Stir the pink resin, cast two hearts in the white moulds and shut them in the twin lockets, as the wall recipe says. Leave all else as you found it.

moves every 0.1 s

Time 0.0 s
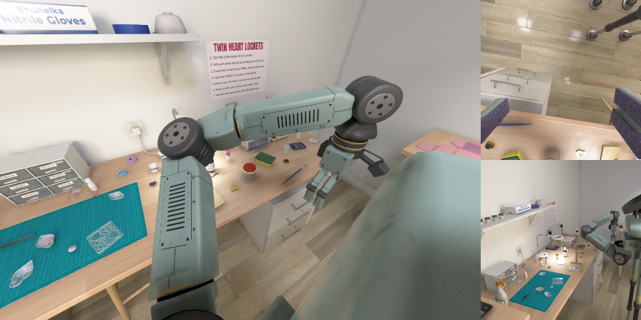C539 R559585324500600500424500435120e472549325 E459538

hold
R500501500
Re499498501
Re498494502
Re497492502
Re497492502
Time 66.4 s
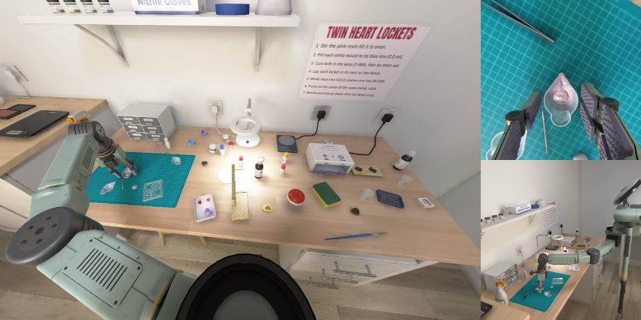C545 R372637370493598516591500541051e416580278 E504545

hold
hold
hold
hold
hold
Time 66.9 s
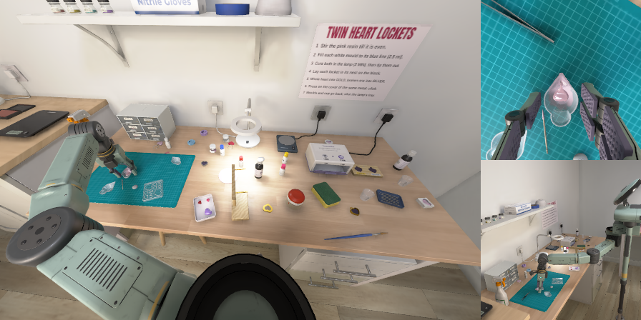C545 R372637370493598516591500541052e416580278 E504545

hold
hold
hold
R500483500499500500528
R500468500498500500500
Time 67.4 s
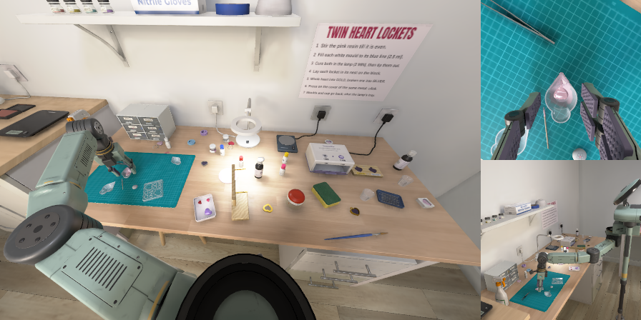C545 R372633369493599515591500541054e416579278 E504545

R500471500493501497500
R500486499487500494500
R501495500487500494500
R502497500492500497500
R501498499
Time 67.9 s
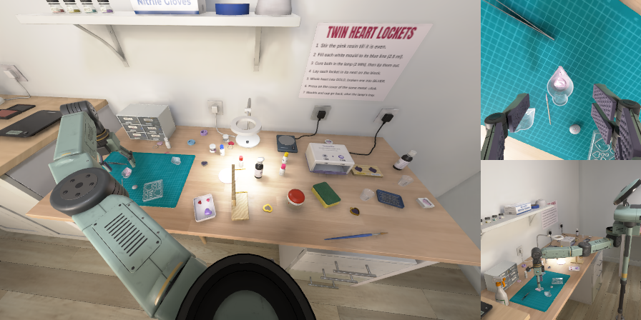C545 R372626369500600500591500541079e425572296 E504545

hold
hold
hold
hold
B499498500
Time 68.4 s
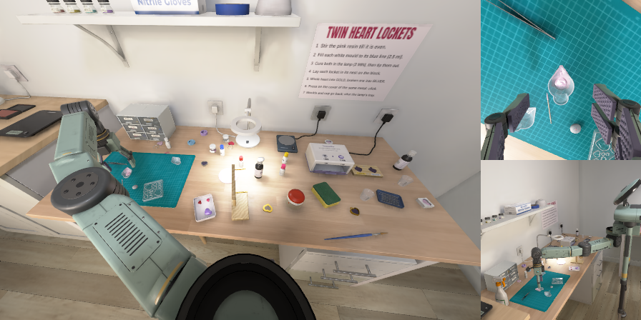C545 R372626369500600500591501541079e425572296 E504545

B498493500
B497486500
B496479500
B495473500
B494468500
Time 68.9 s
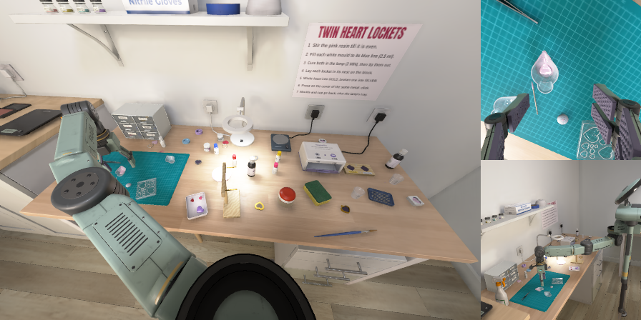C545 R372626369500600500591501541079e424572297 E504545

B493464499
B492461499
B492459500
B491458500
B491458500
